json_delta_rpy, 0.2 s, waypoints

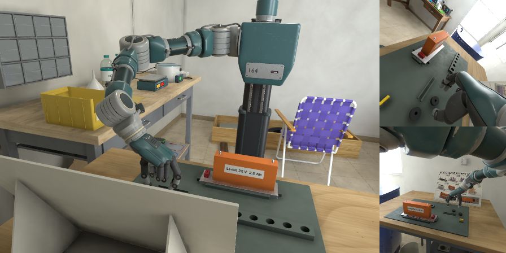R 567 -205 875, 0 0 -100, -8 100 0, 52, tips 15 13 124, 24 80 126, 6 80 126, -10 40 66, -21 39 60. Base. Camera 1101 28 1250, -90 -26 -35, -29 96 4

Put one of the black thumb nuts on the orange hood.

{"arm": {"position": {"x": 0.1, "y": -0.6, "z": -1.8}, "rotation": {"roll": 0.0, "pitch": 0.0, "yaw": -0.1}, "grip": 0.44, "thumb": {"thumb_x": 0.0, "thumb_y": 5.0, "thumb_z": 0.0}, "index": {"index_x": -1.0, "index_y": -6.0, "index_z": 0.0}, "middle": {"middle_x": 0.0, "middle_y": -5.0, "middle_z": 0.0}, "ring": {"ring_x": 0.0, "ring_y": -0.1, "ring_z": -0.1}, "little": {"little_x": 0.2, "little_y": 0.0, "little_z": 0.1}}, "base": {"forward": 0.0, "left": -0.2, "turn_left": 0.0}}
